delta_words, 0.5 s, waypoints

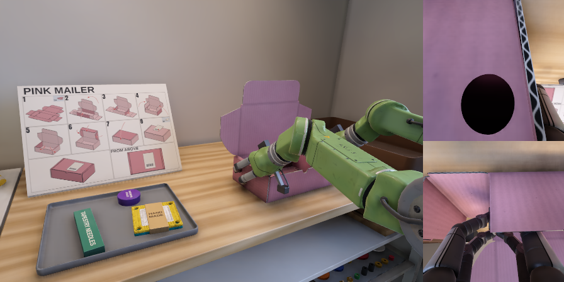R 333 299 783, -36 70 61, -87 -1 -50, 1, tips 17 -6 146, 18 11 146, -18 10 148, -18 -3 144. L 108 317 707, -39 65 65, -86 0 -51, 6, tips 18 14 144, 18 -8 142, -18 -8 142, -18 13 143. Base. Camera 353, 1 29 96, 100 -3 0

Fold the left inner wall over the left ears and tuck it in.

R right 1 up 29 tipaway 0 open 25t501486500i500513500m500511499r500483502 L left 3 down 29 tipaway 1 cw 2 close 5t501494497i500507497m500507498r500488495 B500500500
